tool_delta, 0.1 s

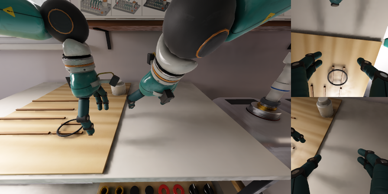R 8 173 269, -21 81 55, 93 0 36, 92, tips 0 -55 146, 12 54 147, -12 54 147. L -152 206 236, 0 100 1, 6 1 -100, 89, tips 0 54 145, 12 -52 147, -12 -52 147. Base. Head 0 30. Camera 267, 0 50 87, 100 0 0

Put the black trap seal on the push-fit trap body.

R500501500t500500500i500500500m500500500 L500500500500500500501t500501500i500500500m500500500 B499525500
